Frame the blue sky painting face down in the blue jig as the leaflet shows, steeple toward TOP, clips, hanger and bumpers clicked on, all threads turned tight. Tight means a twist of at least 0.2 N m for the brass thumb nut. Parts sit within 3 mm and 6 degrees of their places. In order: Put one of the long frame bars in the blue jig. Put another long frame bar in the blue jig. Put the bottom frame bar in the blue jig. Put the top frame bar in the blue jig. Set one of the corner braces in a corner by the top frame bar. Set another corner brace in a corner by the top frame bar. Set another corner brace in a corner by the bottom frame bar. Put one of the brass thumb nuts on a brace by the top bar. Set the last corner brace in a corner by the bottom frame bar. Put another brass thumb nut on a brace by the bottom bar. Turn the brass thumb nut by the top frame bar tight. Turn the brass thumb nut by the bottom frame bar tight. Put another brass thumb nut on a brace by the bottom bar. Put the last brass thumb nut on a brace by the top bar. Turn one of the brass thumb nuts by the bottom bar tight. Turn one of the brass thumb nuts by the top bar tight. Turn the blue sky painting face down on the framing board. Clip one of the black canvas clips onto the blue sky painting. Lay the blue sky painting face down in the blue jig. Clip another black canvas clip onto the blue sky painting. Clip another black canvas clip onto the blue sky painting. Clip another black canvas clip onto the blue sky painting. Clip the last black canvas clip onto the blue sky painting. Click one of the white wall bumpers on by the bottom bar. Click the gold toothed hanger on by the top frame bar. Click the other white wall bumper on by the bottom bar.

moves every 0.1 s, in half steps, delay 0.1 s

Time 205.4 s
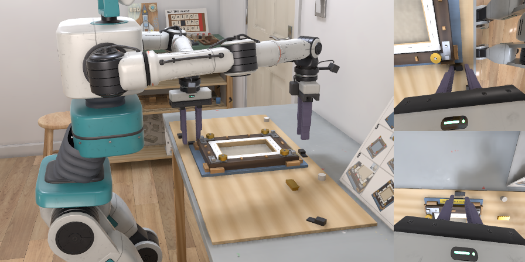C520 R579632587500600500508500400034e526559533 L494644612500600500403500476034e479571686

R501520504
R500514500 L500500500500500500466
R501506499501500499500
hold
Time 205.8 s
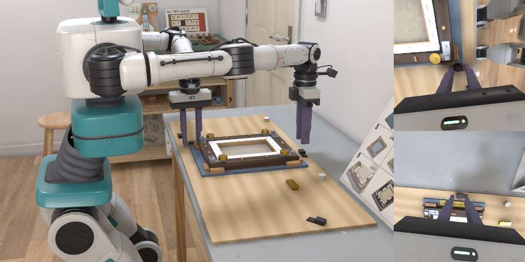C520 R579636588500600499511499401034e525562537 L494644612500600500403500476034e479571685

hold
hold
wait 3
R500512500 L500482500
R499524501 L500460500
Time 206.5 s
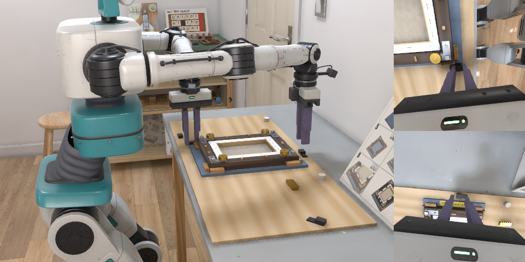C520 R580635588501600500511500401034e525562536 L494644612500600500403500476021e479571686

R499534501500500503500 L503438500
R499536501 L508430497500506500500
R499530501 L525444494500540500500
R500518500 L541464489501576501500
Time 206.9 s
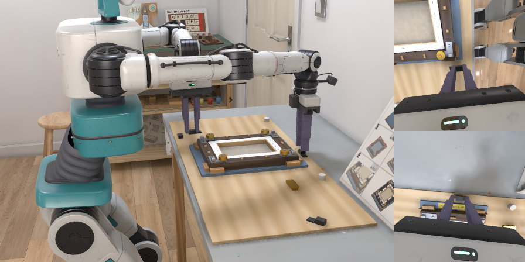C520 R579642588499600500511500401034e524566538 L495632612501600500402501478021e480565686

R500510500 L555482486501596501500
L562494485500602500500
L563500483499604499500
L563502483499604499500
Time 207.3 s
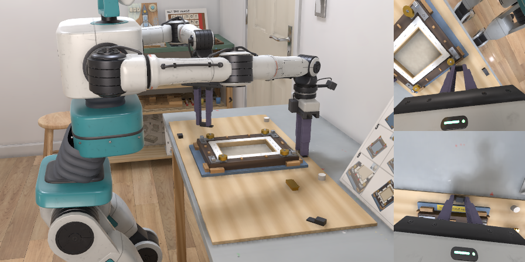C520 R579645588499600500511500401034e524567538 L506627609499600500409499542021e484563681

L565504485499602499500e524496470
L562506485500596497500
L544512489500572497500
L521518495501544499500
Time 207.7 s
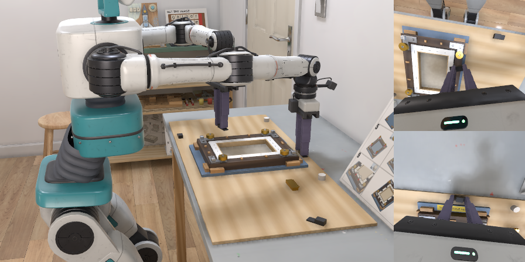C520 R579645588499600500511500401034e524567538 L520628606499600500463500593021e489563674

L507518498500520500500
R500500500500500500466 L503516500499506499500
L500512500
hold
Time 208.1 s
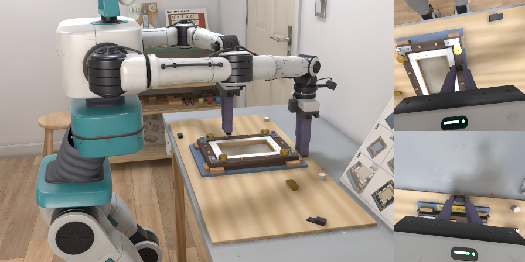C520 R579645588499600500511500401034e524567538 L523632605500600500483500599021e490565672

hold
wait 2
L499502501
L499506504
L500510503
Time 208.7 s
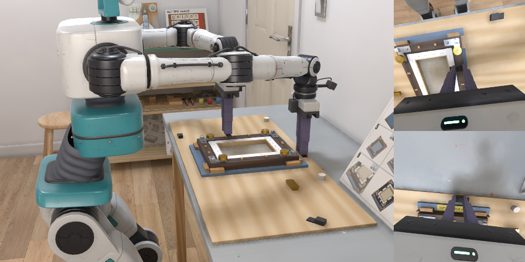C520 R579645588499600500511500401021e524567538 L523633605500600500483500599021e490565673

L500510500
L500510500
L500510500
L500510500
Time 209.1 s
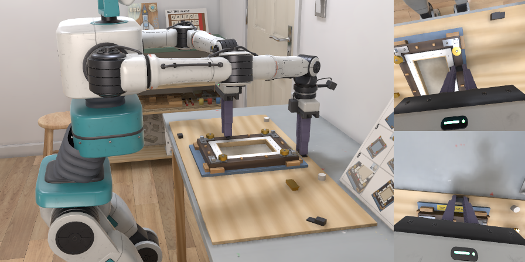C520 R579645588499600500511500401021e524567538 L523635605500600500483500599021e490566673

L500510500
L499508499
hold
hold
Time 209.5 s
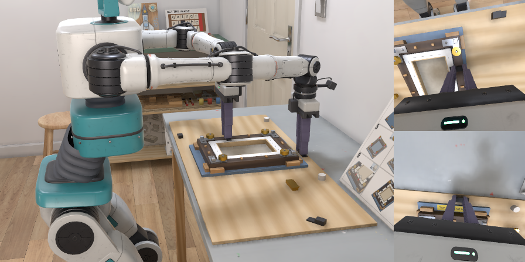C520 R579644588499600500511500401021e524567538 L523636605500600500483500599021e490567673

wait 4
L500510500
L500516500
L500522500
L500528500
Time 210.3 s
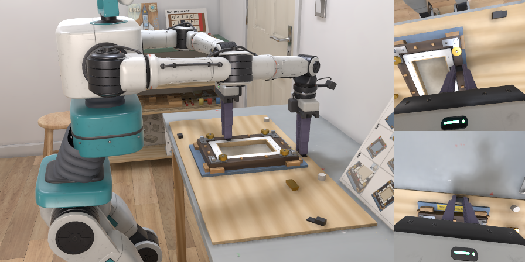C520 R579644588500600500511500401021e524567538 L523636605500600500483500599021e490567673

L499530499
R503502500 L499532499
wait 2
L499524499
L499516499
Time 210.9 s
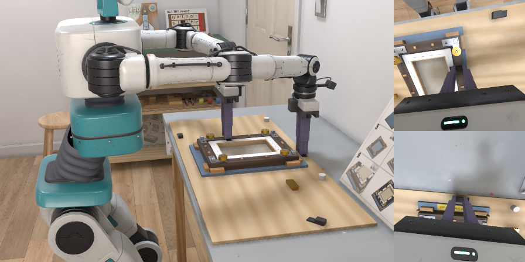C520 R579644588500600500511500401021e524567539 L523636605501600500483500599021e490567673

L499508499
L499502499
hold
hold
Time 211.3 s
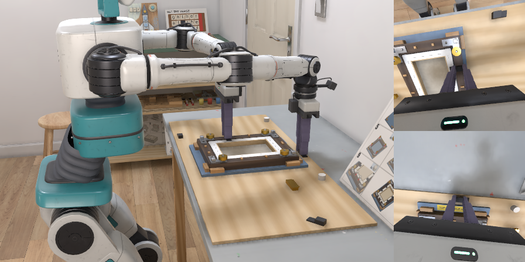C520 R579645588499600500511500401021e524567538 L523636605500600500483500599021e490567673

hold
hold
hold
hold
hold
L500500500500500500511
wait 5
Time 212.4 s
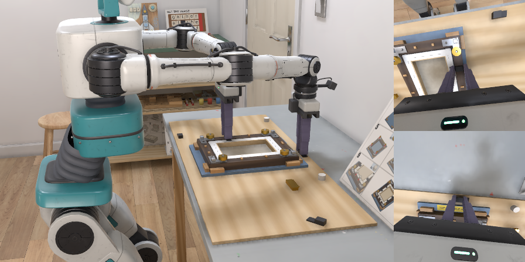C520 R579644588499600500511500401021e524567538 L523636605500600500483500599032e490567673

R500490500 L500492500
R500472500 L500476500
R500452500 L487464507500486500496
R499438499 L468464522501462501500
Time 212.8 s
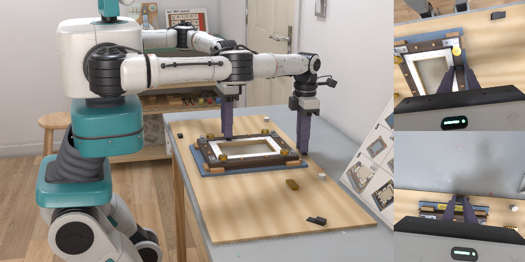C520 R579642588500600500511500401021e525566538 L523634605500600500483500599032e490566673

R491438494500520500500 L448474536501438501500
R483454486500556500500 L431490545500420500500
R473472479500582500500 L423498551499410501500
R467486474501594501500e510472438 L420500554500406503500e443496562
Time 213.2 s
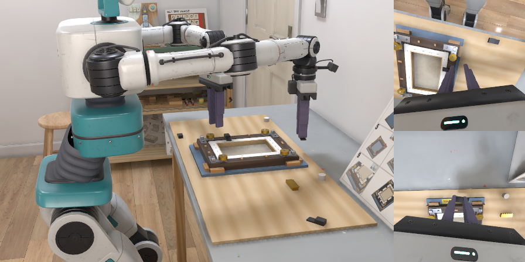C520 R578630587500600500492500400021e526558532 L512629612501600500444500583028e483564682

R464494471501600501500 L420500554500406503500e437492556
R463498469500600503500 L422500552500408503500
R463500472500600503500 L427506549500412503500
R464500474500602500500 L433514543500418503500
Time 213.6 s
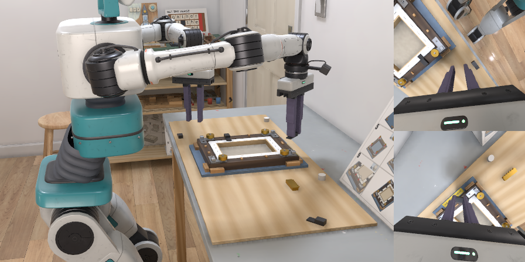C520 R570627581500600500428500431021e528553519 L495628624500600499404500526028e469563695

R466500472500602500500 L451524530501440501500
R466500472500600500500 L476534516501472501500
R466502472501600501500e494476463 L494534506
R466502472500602503500 L499526501
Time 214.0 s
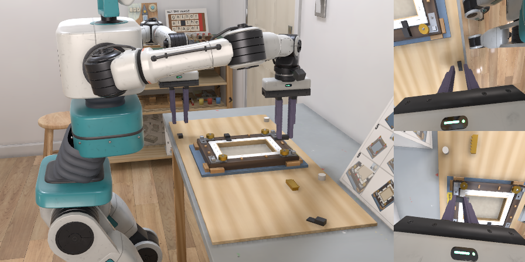C520 R562627575501600500400501500021e527549509 L484633631500600500401500483028e458566701

R464500471500602503500 L500514500500500500500
R461500468500600500500 L500506500
R461502468500598500500
R466506472500598500500
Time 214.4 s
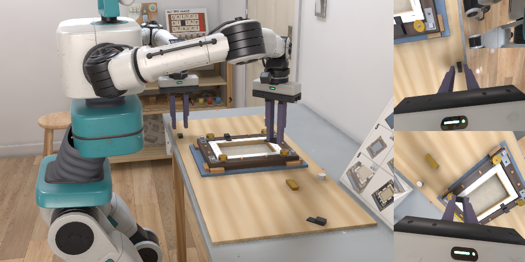C520 R554628568501600501428500569021e525545500 L484637631500600500402499482028e457568701

R473512479499582501500
R484514488499554501500
R493516496499528501500
R499518499500512500500
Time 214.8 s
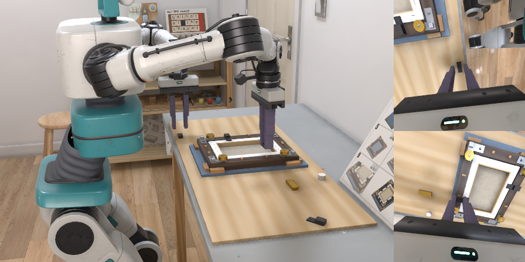C520 R548630564501600500478500598021e524543495 L484637631500600500402500483028e457568701

R500514500
hold
hold
hold
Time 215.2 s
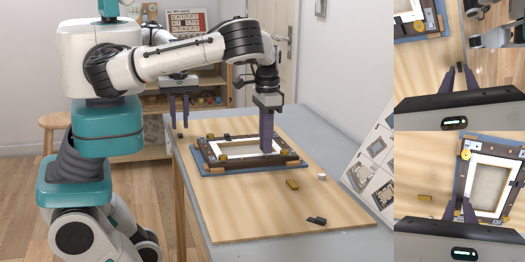C520 R548632563501600500483500599021e524544495 L484637631500600500402500483028e457568701

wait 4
R503504500 L501510499
R503508500 L500522497
R503510500 L499528499
R500510500e500498503 L500530500
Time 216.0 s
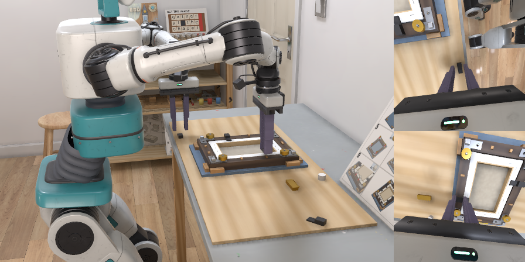C520 R548633563501600500483500599021e524544495 L484639631500600500402500483028e458569701

R500510500 L500526500
R500510500 L500518500
R500512500
R500512500
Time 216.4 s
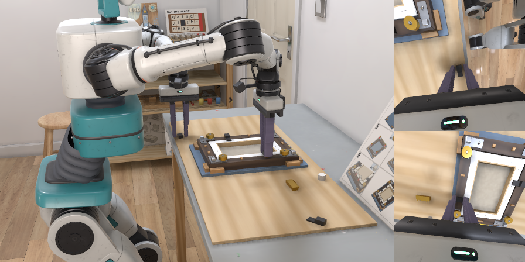C520 R549635563501600500483500599021e524545496 L484645631500600500402500483028e458571701

hold
L500500500500500500472
hold
hold
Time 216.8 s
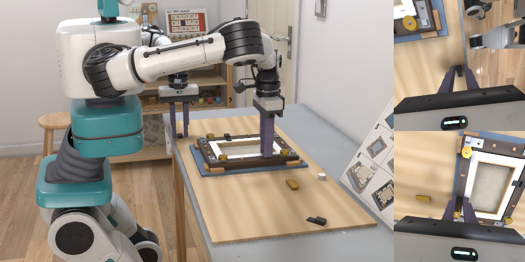C520 R548635563501600500483500599021e524545496 L484645631500600500402500483028e458572701

L503500500
hold
hold
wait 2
R500508500 L500482500
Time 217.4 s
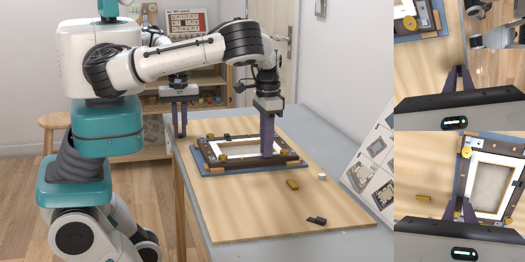C520 R548635563501600500483500599021e524545496 L484645631500600500402500483015e458572701

R500504500 L501460501
R499504499500502500500 L504440499e507464498
L510430496500494500500
R499506499 L524442490501462501500
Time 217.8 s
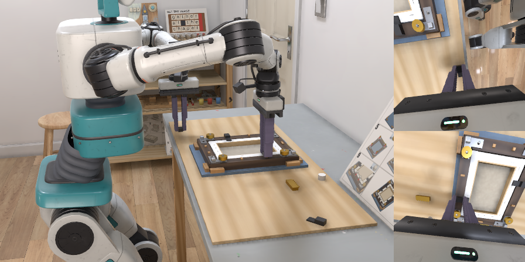C520 R548635563501600500484500599021e524545496 L485637631500600499402500483015e458567701

R500508500 L539464485501428501500
L553484479500408500500
L562496476500402500500e546496472
L565500474500400500500e546496470
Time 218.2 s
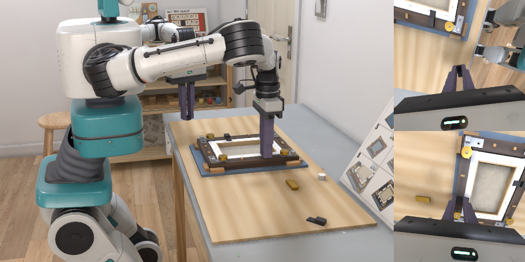C520 R548636563501600500484500599021e524545496 L492628627500600500420500440015e465563697

L565500474500398497500e543496467
L563500475500398497500e539496468
L565500476499398499500e536500468
L563502475500398500500e538496464
